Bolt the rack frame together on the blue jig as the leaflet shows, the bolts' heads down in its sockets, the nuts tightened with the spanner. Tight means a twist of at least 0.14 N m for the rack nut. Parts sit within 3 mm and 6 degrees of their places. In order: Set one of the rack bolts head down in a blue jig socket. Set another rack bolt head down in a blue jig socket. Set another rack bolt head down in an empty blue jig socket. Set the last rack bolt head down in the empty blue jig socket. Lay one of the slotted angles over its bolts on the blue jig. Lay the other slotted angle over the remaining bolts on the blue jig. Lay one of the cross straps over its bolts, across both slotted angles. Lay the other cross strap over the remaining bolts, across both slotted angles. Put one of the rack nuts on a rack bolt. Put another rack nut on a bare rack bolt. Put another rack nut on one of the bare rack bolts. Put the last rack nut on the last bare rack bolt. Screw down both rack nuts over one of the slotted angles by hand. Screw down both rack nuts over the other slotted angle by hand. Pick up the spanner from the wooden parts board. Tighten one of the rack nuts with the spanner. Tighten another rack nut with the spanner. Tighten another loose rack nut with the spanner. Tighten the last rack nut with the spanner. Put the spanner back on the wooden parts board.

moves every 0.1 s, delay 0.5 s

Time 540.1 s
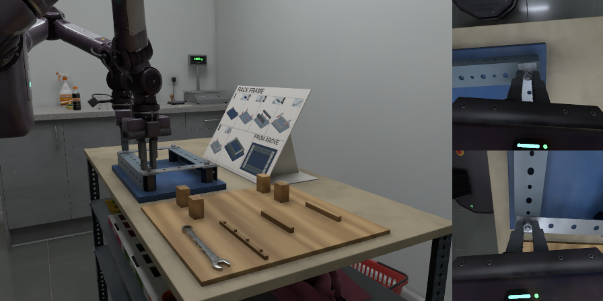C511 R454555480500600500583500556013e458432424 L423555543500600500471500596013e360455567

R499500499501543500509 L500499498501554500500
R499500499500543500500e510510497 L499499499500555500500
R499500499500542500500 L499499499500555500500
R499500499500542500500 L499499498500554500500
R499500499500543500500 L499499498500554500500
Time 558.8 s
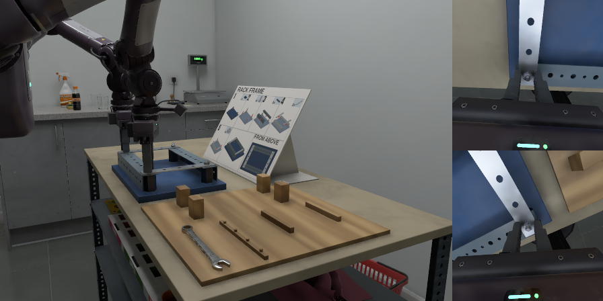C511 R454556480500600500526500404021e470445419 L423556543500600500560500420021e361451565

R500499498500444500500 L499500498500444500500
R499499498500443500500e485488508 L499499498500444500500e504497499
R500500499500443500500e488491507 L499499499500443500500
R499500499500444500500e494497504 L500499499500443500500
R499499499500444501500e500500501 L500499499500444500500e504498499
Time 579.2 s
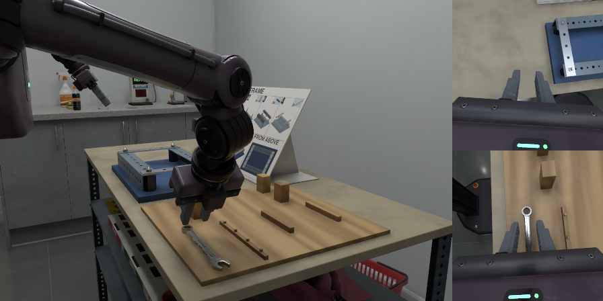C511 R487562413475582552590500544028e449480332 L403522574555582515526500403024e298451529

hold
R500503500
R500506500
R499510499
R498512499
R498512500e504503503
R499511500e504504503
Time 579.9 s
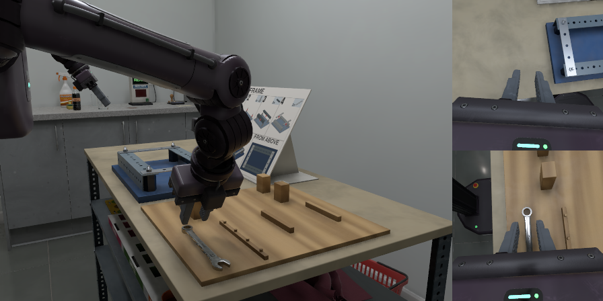C511 R487562413475582552590500544028e449480332 L402522574555582515526500403024e298451529

R499507499
R500503499
L499500500
R499500500
R499500500500500499472
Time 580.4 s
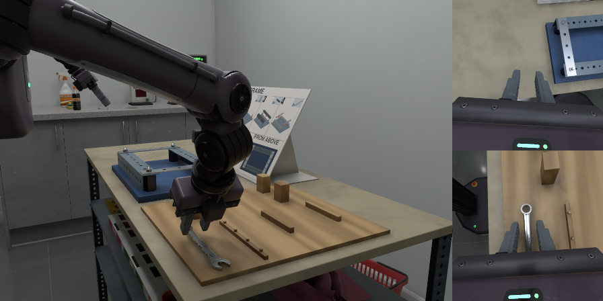C511 R487568413474582552590500544028e451481333 L402522574555582515526500403024e298452529

hold
R499499500500500500500
hold
hold
hold
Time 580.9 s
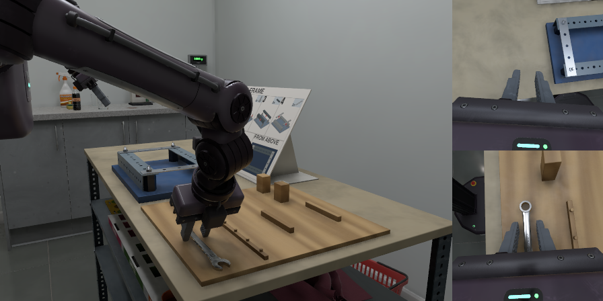C511 R487570413475582552590500544028e451481333 L402522574555582515526500403024e298452529

hold
hold
R500494500
R501488502
R504477507500501500500
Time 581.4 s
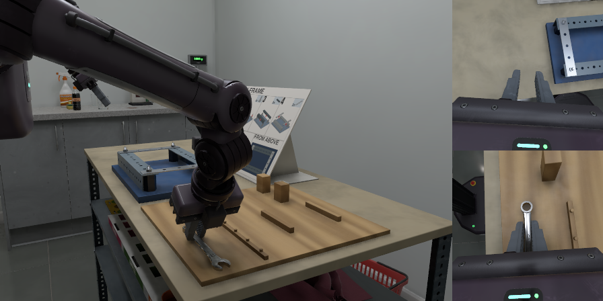C511 R487570413475582552590500544012e451481333 L402522574555582515526500403024e298452529

R509467514
R516462525499502500500
R521464537499503500500
R520473548500504500500
R514483556500505500500
R502490559501506499500
R489495559501506499500
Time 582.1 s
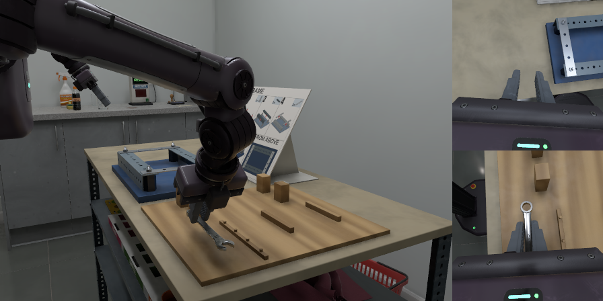C511 R491558418476582552591500542012e454478335 L402522574555582515526500403024e298452529

R475498556500506499500
R464499553500507499500
R455499544501507500500
R449500534501506500500
R444502520501506500500e506500510
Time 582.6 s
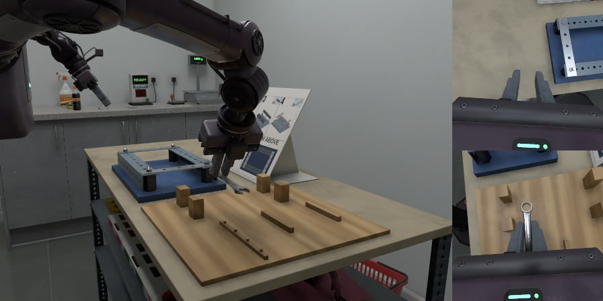C511 R498547447480582553594500534012e468473351 L403522574555582515526500403024e298452529

R443504507501506500500
R451507498500505500500
R463509494500503500500
R479509495
R491508496
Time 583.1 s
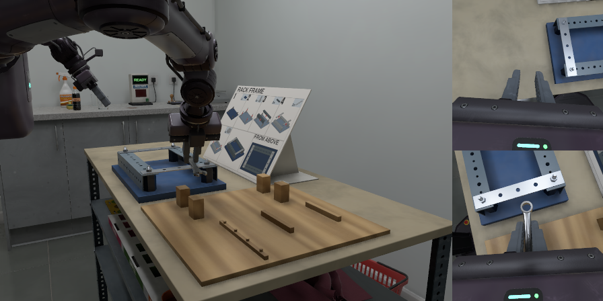C511 R475547472487582555597500523012e475473361 L402522575555582515526500403024e298451529

R497505498
R499502499
R500501499
hold
hold
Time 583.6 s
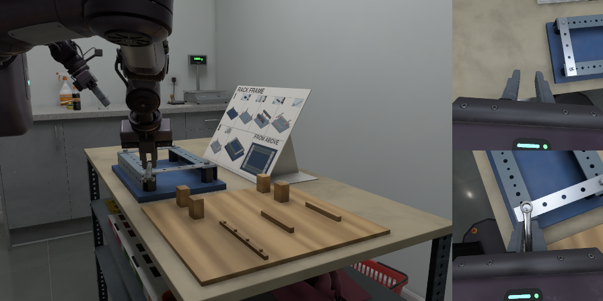C511 R455552472491582556599500516012e475476362 L402522574555582515526500403024e298450530

hold
hold
R499499498
hold
R500499498
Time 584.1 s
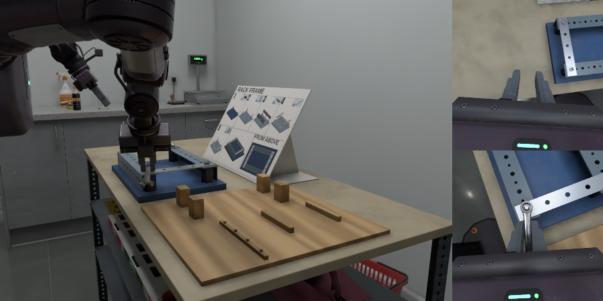C511 R455553472491582556599500517012e475477362 L402522574555582515526500403024e298450530

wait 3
R499499499500501500500
R499500499
R499501499
R500502499
hold
R499501499
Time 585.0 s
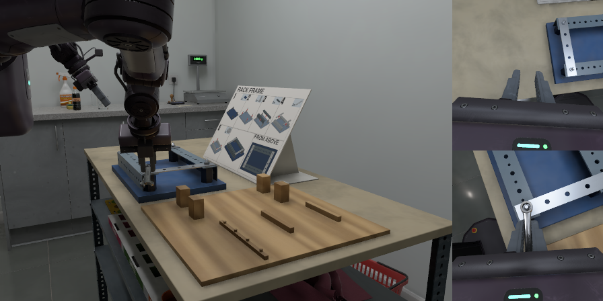C511 R455553472491582556599500516012e475477361 L402522574555582515526500403024e298450530

hold
hold
hold
hold
R500500499
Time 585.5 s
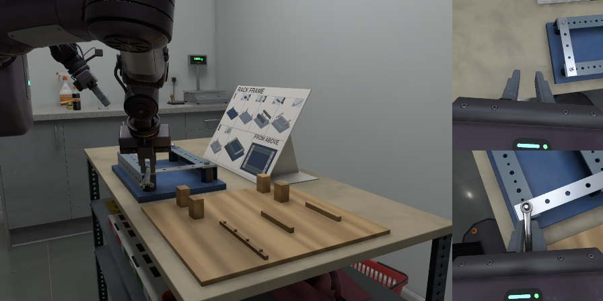C511 R455554472491582556599500516012e475477362 L402522574555582515526500403024e298450530

R499501499500501500500
R499501499500504500500
R497501499500509500500
R496500499500513500500e502499505
R495499499500516500500e504498509
R494499499500518500500e507499514
R494500500500518500500
R493500500500518500500
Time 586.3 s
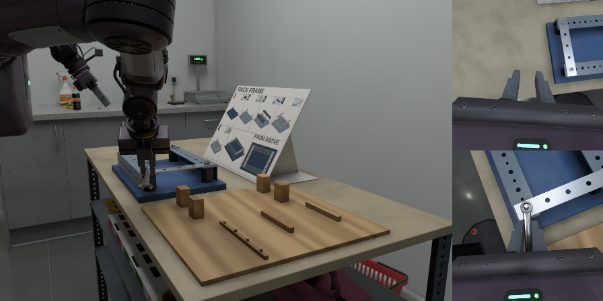C511 R455555472493582557599500511012e476478362 L402522574555582515526500403024e298450530

R493500501500519500500
R493500501500519501500
R493500501500519501500
R493500502500519500500
R493500503500518500500e499488561
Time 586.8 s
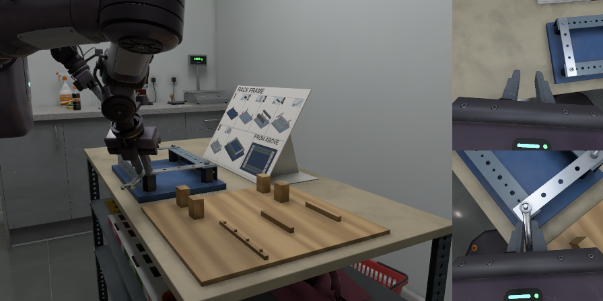C511 R453555472512582556598500479012e479477371 L402522574555582515526500403024e298451529

R493500503501518501500e492478564
R494500503501518501500e485474561
R495500503500517500500e482477553
R496500503500513500500e484483537
R497500502501508500500e488490523
